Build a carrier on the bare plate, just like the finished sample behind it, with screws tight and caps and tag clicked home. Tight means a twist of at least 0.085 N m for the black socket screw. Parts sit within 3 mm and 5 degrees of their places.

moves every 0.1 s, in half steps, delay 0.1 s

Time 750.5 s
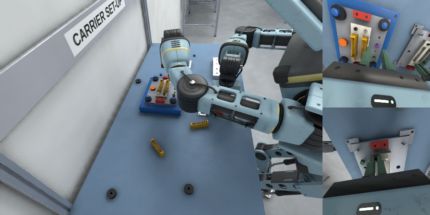C545 R557657403499600500401499512008e593608472 L503637435499600501598501480030e514595359

R500500500500500500514
R500500500500500500507
hold
hold
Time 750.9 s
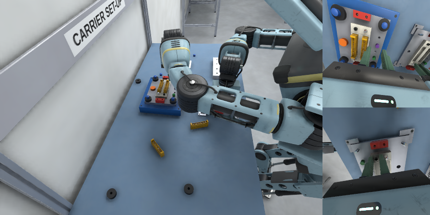C545 R557657403499600500401499512020e593608472 L503637435499600501598501480030e514595359

R500500500500498500500
R500500500500468500500
R500500500500422500500e498486500
R500500500500392500500
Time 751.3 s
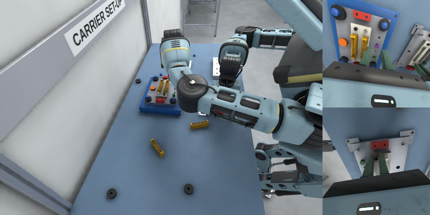C545 R557657403499600500400499503015e593608472 L503637435499600501598501480030e514595359

R500500500500384500500
R500500500500382500500
R500500500500382500500
R500500500500380500500
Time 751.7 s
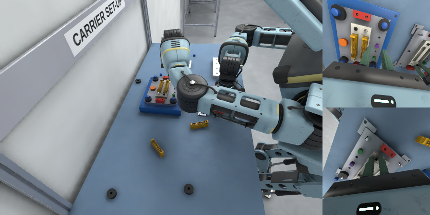C545 R557657403499600500431499428015e593605472 L503637435499600501598501480030e514595359

R500500498500382500500
R500500498500382500500
R500500500500382500500
R500500500500384500500e500488502
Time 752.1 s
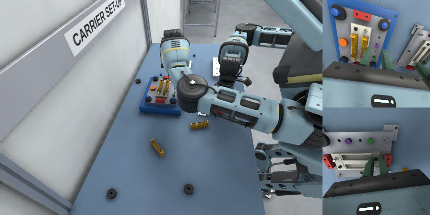C545 R557657403499600500513500401015e593604472 L503637435499600501598501480030e514595359

R500500500500382500500
R500500500500380500500
R500500500500380500500
R500500500500382500500
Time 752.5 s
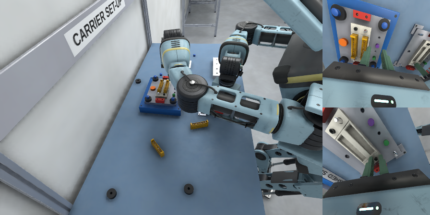C545 R557657403499600500585501447015e593603472 L503637435499600501598501480030e514595359

R500500500500382500500
R500500500500382500500
R500500500500382500500
R500500500500382500500e500490500
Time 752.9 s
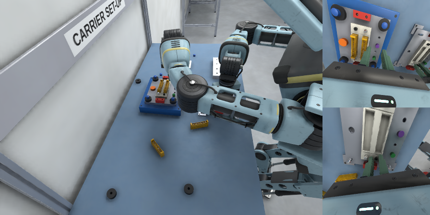C545 R557657403499600500595501532015e593602472 L503637435499600501598501480030e514595359

R500500500500382500500
R500500502500380500500
R500500500500382500500
R500500500500382500500
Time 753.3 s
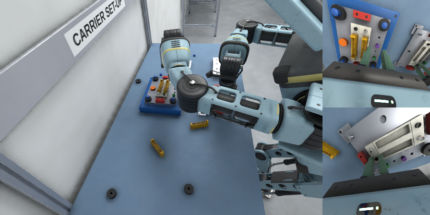C545 R557657403499600500535501594015e593601473 L503637435499600501598501480030e514595359

R500500500502382500500
R500500500502382500500
R500498500500382500500
R500500500500412500500
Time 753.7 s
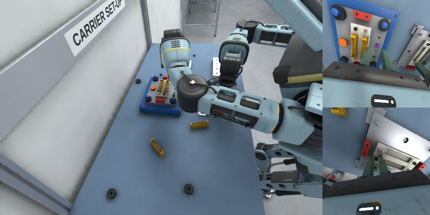C545 R557657403499600500449499586015e593601472 L503637435499600501598501480030e514595359

R500500500500460500500
hold
hold
R500500500500500500485
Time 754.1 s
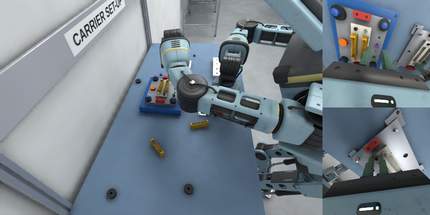C545 R557657403499600500420500559015e593601472 L503637435499600501598501480030e514595359

hold
hold
hold
R500500500500502500500
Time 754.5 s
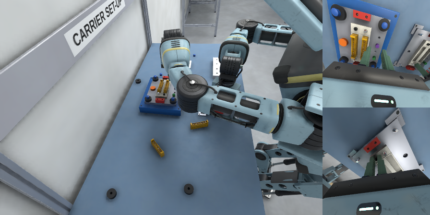C545 R557657403499600500420499559009e593601472 L503637435499600501598501480030e514595359

R500500500500532500500
R500500500500578500500e500494500
R500500500500608500500
R500500500500616500500
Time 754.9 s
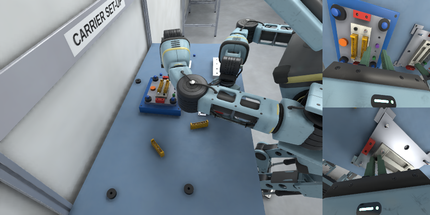C545 R557657403499600500448500585009e593600472 L503637435499600501598501480030e514595359

R500500500500618500500
R500500500500618500500
R500500500500618500500
R500500500498618500500
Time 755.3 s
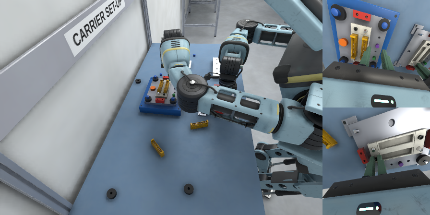C545 R557657403499600500533500594009e593601472 L503637435499600501598501480030e514595359

R500500500498616500500
R500500500500618500500
R500500500500618500500
R500500500500620500500
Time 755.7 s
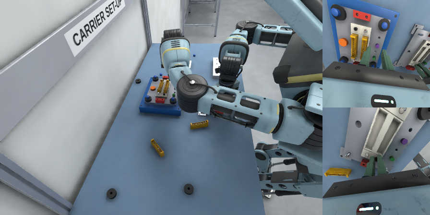C545 R557657403499600500594501534009e593602472 L503637435499600501598501480030e514595359

R500500500500618500500
R500500500498618500500e500500500
R500500500498618500500
R500500500500620500500
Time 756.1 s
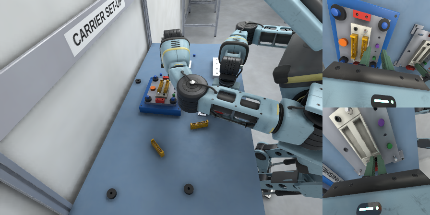C545 R557657403499600500586501449009e593603472 L503637435499600501598501480030e514595359

R500500500500620500500
R500500500500618500500
R500500500500618500500
R500500500500618500500
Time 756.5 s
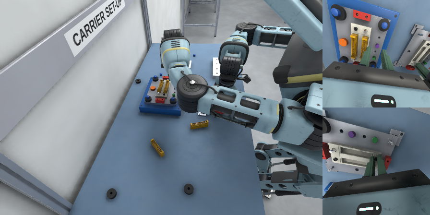C545 R557657403499600500515500401009e593604472 L503637435499600501598501480030e514595359

R500500500500618500500
R500500500500618500500
R500500500498618500500
R500502500498618500500
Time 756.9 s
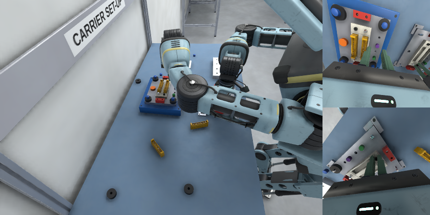C545 R557657403499600500433499426009e593605472 L503637435499600501598501480030e514595359

R500502500500618500500
R500502500500616500500e500502498
R500502500500588500500
R500502500500540500500
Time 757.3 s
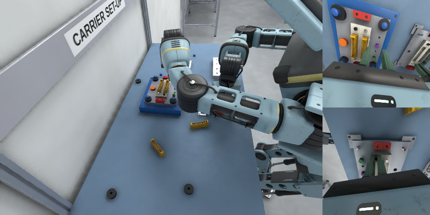C545 R557657403499600500400499502009e593607472 L503637435499600501598501480030e514595359

hold
hold
R500502500500500500515
R500502500500500500507
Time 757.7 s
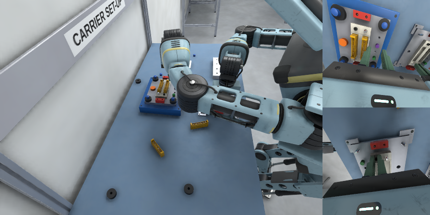C545 R557657403499600500401499512009e593607472 L503637435499600501598501480030e514595359

hold
hold
R500498500500488500500
R500498500500450500500
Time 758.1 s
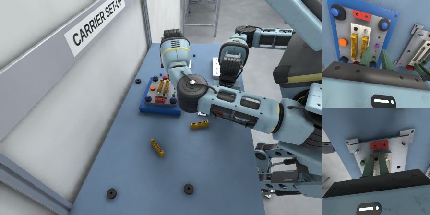C545 R557657403499600500401499511016e593607472 L503637435499600501598501480030e514595359

R500500500500412500500
R500500500500394500500
R500500500500392500500
R500500500502392500500
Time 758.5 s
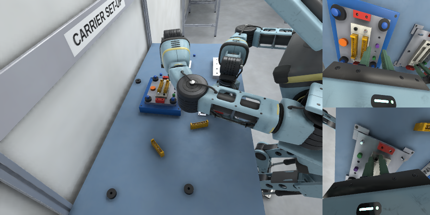C545 R557657403499600500414499449016e593606472 L503637435499600501598501480030e514595359

R500500500502392500500
R500500500500394500500
R500500500500392500500
R500500500500392500500
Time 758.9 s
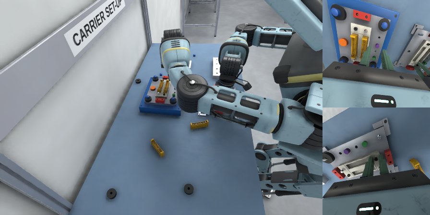C545 R557657403499600500477500403016e593605472 L503637435499600501598501480030e514595359

R500500500500392500500
R500500500500392500500
R500500500502392500500e498486500
R500500500502392500500
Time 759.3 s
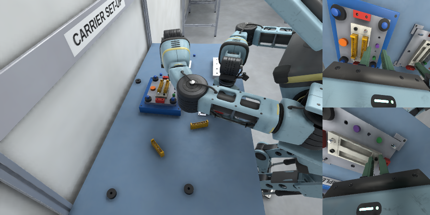C545 R557657403499600500555501416016e593604472 L503637435499600501598501480030e514595359

R500500500500392500500
R500498500500392500500
R500500500500392500500
R500500500500392498500
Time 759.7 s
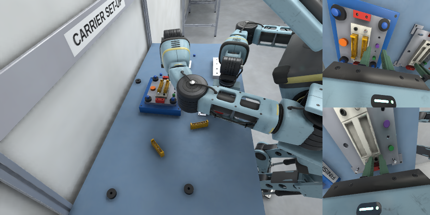C545 R557657403499600500599501483016e593602472 L503637435499600501598501480030e514595359

R500500500502404498500
R500500500502440500500
hold
hold
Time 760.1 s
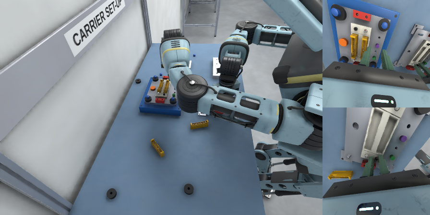C545 R557657403499600501592501538016e593602472 L503637435499600501598501480030e514595359

R500500500500502500484
hold
hold
hold
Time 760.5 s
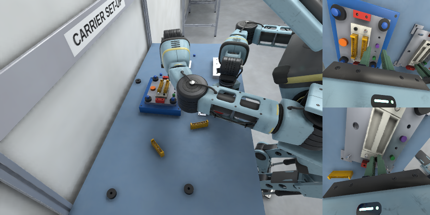C545 R557657403499600501593501538008e593602472 L503637435499600501598501480030e514595359

hold
R500500500498530500500
R500500500498578500500
R500500500498610500500
R500500500498616500500e503498504
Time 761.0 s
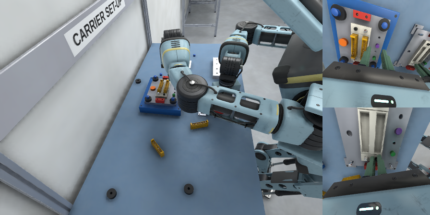C545 R557657403499600500600501501008e593602472 L503637435499600501598501480030e514595359

R500500500500618500500
R500500500500620500500
R500500500500620500500
R500500500500618500500
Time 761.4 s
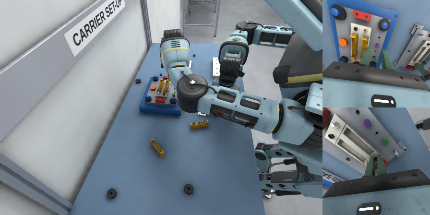C545 R557657403499600500564501423008e593603472 L503637435499600501598501480030e514595359

R500500500500618500500
R500500500498620500500
R500500500498620500500
R500500500500618498500
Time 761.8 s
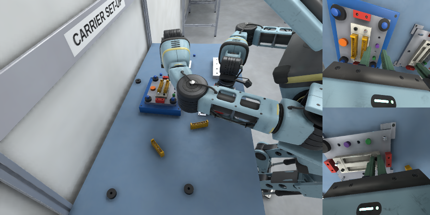C545 R557657403499600499480499402008e593604472 L503637435499600501598501480030e514595359

R500500500500618498500
R500500500500620500500
R500500500500620500500
R500500500500618500500
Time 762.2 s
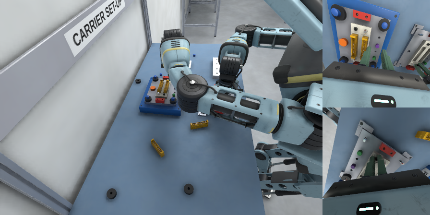C545 R557657403499600500412499453009e593606472 L503637435499600501598501480030e514595359

R500500500500590500500
R500500500500542500500
hold
hold
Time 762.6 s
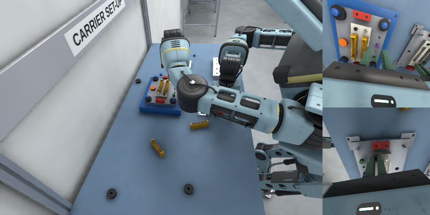C545 R557657403499600500400499503008e593608472 L503637435499600501598501480030e514595359

R500500500500500500515
R500500500500500500507
hold
hold
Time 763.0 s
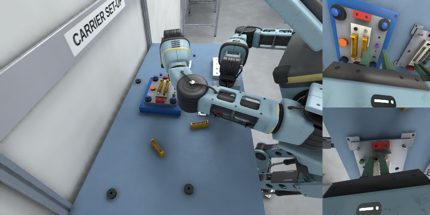C545 R557657403499600500400499503015e593608472 L503637435499600501598501480030e514595359

R500498502
R502486512
R508472529
R515466554
R519468576e547478562
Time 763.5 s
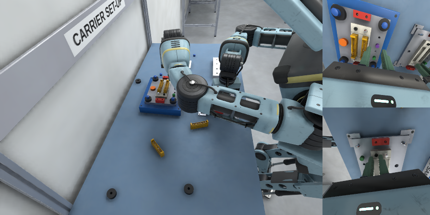C545 R558654406499600500400499503015e595606475 L502637435499600501598501480030e514595359

R521478588e555482565
R521488590
R523496589
R523500589
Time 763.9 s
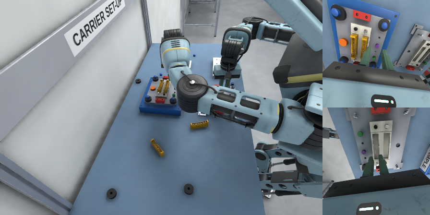C545 R562649424499600500400499503015e606603488 L503637435499600501598501480030e514595359

R523500589
R523500589 L502500502
R521500590 L513500504
R521500590 L530502506
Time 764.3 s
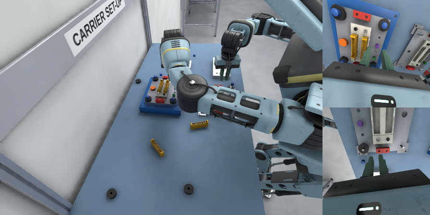C545 R567649444499600500400499503015e622603499 L503637435499600501598501480030e514595359

R523500589 L557504511
R524502591 L580506515
R523502589e563492520 L591508517
R521500590 L593512519
